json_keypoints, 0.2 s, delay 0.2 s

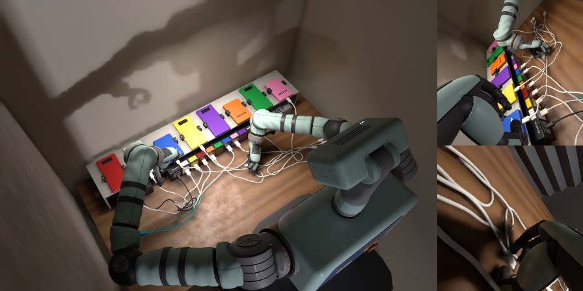R 429 -92 801, 15 25 -96, -85 53 0, 12, tips 14 23 91, 14 59 92, 5 37 62. L 472 229 1043, 9 2 -100, -26 97 0, 9, tips 15 -24 90, 14 -55 92, 5 -36 62. Base. Camera -86 446 2074, 44 -32 -84, -56 -83 2
{"right": {"points": [410.7, -121.7, 916.0, 442.5, -100.4, 801.2, 415.4, -83.5, 801.3], "thumb": [14.4, 23.1, 90.5], "index": [13.9, 58.6, 91.9], "middle": [5.1, 36.6, 62.4]}, "left": {"points": [461.6, 226.4, 1162.3, 468.4, 242.8, 1042.7, 475.9, 214.4, 1042.8], "thumb": [14.6, -23.7, 90.4], "index": [14.4, -55.2, 91.8], "middle": [5.5, -36.2, 62.5]}, "base": [0.0, 0.0, 0.000]}

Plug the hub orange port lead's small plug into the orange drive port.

{"right": {"points": [410.4, -122.1, 911.1, 441.3, -100.5, 796.2, 416.5, -85.0, 796.1], "thumb": [14.3, 21.2, 90.5], "index": [14.2, 52.8, 91.3], "middle": [5.1, 36.6, 62.9]}, "left": {"points": [462.4, 226.1, 1162.0, 469.0, 242.4, 1042.4, 476.5, 214.2, 1042.5], "thumb": [14.6, -23.3, 90.7], "index": [14.2, -54.9, 91.7], "middle": [5.5, -36.2, 62.7]}, "base": [0.1, -0.1, 0.000]}
